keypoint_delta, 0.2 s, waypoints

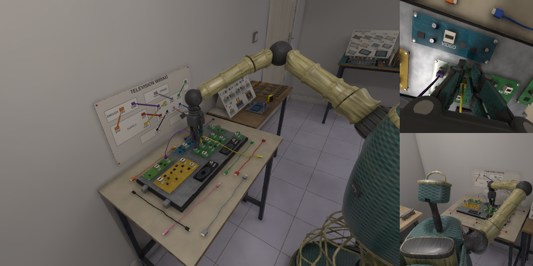R -57 632 909, 0 100 0, 60 0 80, 13. Base. Camera 718, -4 55 83, 100 7 0

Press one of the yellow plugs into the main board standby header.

R500500500506500508495500493 B500500500
